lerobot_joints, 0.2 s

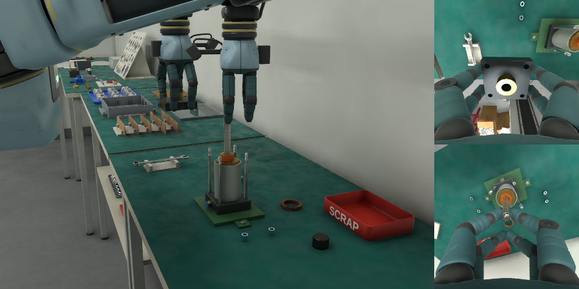R joints 107 24 -98 101 105 -86 6, 426 -35 187, 0 0 -100, 34 94 0, 5, tips 19 -10 130, 19 11 130, -19 5 128, -19 -5 128. L joints 121 47 -109 126 -70 82 -15, 360 133 189, -1 0 -100, 0 -100 0, 62, tips 18 39 131, 19 -39 131, -19 -39 131, -19 39 131. Torso joints 658. Base. Camera 120 -714 359, 35 89 -29, 93 -36 -1
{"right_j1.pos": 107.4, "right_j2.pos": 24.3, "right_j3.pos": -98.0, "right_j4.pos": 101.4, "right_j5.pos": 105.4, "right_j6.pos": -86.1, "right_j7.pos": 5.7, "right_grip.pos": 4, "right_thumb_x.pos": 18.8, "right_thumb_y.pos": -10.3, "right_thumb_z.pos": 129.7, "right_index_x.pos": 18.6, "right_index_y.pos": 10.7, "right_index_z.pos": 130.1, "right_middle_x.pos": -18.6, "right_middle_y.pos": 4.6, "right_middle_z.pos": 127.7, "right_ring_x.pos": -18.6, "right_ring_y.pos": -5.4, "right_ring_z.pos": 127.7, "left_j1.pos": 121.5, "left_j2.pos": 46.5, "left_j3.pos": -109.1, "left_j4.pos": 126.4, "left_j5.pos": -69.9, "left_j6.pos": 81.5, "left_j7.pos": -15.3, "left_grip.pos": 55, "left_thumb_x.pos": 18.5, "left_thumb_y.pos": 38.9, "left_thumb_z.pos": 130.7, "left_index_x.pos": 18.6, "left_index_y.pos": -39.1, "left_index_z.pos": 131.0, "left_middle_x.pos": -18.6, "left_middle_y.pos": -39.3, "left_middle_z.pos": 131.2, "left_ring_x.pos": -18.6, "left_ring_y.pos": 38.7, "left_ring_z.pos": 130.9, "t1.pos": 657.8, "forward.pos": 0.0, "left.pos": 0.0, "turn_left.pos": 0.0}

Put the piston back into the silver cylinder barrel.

{"right_j1.pos": 106.0, "right_j2.pos": 24.2, "right_j3.pos": -100.8, "right_j4.pos": 102.4, "right_j5.pos": 103.5, "right_j6.pos": -82.8, "right_j7.pos": 6.1, "right_grip.pos": 0, "right_thumb_x.pos": 18.8, "right_thumb_y.pos": 9.4, "right_thumb_z.pos": 118.9, "right_index_x.pos": 18.6, "right_index_y.pos": -21.3, "right_index_z.pos": 108.1, "right_middle_x.pos": -18.6, "right_middle_y.pos": -20.4, "right_middle_z.pos": 110.7, "right_ring_x.pos": -18.6, "right_ring_y.pos": 19.6, "right_ring_z.pos": 110.7, "left_j1.pos": 121.6, "left_j2.pos": 46.6, "left_j3.pos": -108.9, "left_j4.pos": 126.4, "left_j5.pos": -69.7, "left_j6.pos": 81.7, "left_j7.pos": -15.3, "left_grip.pos": 42, "left_thumb_x.pos": 18.4, "left_thumb_y.pos": 21.2, "left_thumb_z.pos": 128.6, "left_index_x.pos": 18.6, "left_index_y.pos": -8.1, "left_index_z.pos": 124.0, "left_middle_x.pos": -18.6, "left_middle_y.pos": -10.4, "left_middle_z.pos": 125.2, "left_ring_x.pos": -18.6, "left_ring_y.pos": 8.7, "left_ring_z.pos": 123.9, "t1.pos": 657.1, "forward.pos": 0.0, "left.pos": 0.0, "turn_left.pos": 0.0}
